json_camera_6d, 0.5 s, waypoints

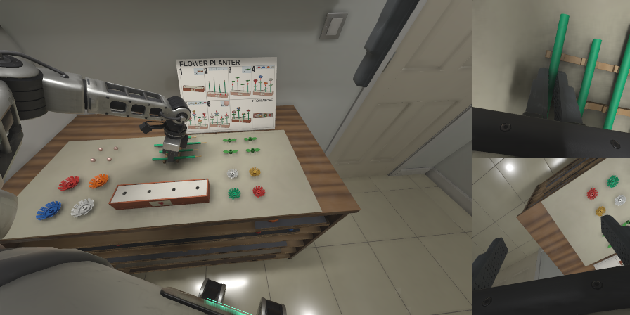R 191 -76 150, 0 68 74, -97 -19 17, 110. L -246 -1 596, -37 66 66, -9 -73 68, 9. Base. Camera 468, 0 -68 -74
{"right": {"position": [0.191, -0.076, 0.150], "rotation": [-0.257, 0.712, -0.653, -0.966, -0.190, 0.174], "gripper": 0.110}, "left": {"position": [-0.246, -0.001, 0.596], "rotation": [-0.927, -0.189, -0.324, -0.087, -0.731, 0.676], "gripper": 0.009}, "base": [0.000, 0.000, 0.000]}

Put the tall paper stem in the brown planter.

{"right": {"position": [0.191, -0.076, 0.150], "rotation": [-0.257, 0.712, -0.653, -0.966, -0.190, 0.174], "gripper": 0.110}, "left": {"position": [-0.233, -0.035, 0.549], "rotation": [-1.000, -0.017, -0.024, -0.006, -0.695, 0.719], "gripper": 0.000}, "base": [0.000, 0.000, 0.000]}
